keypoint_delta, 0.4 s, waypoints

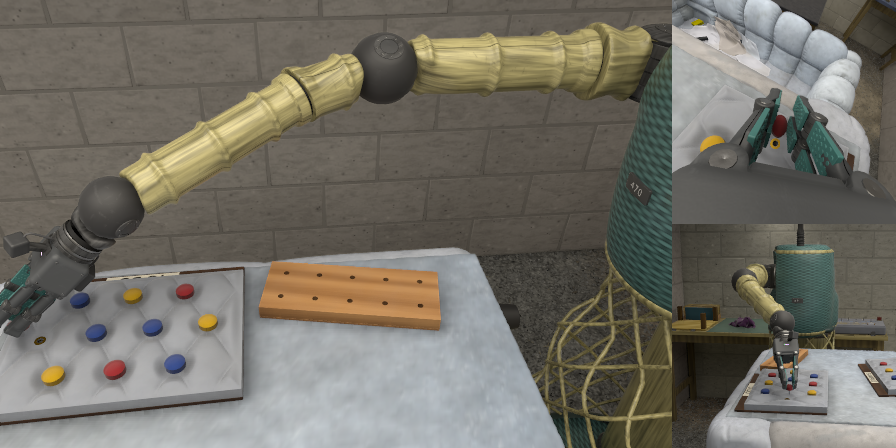R -478 582 564, -72 64 -27, -35 0 94, 19. Camera 681, 0 60 80, 100 0 0

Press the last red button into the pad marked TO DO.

R510514508495502517508502482
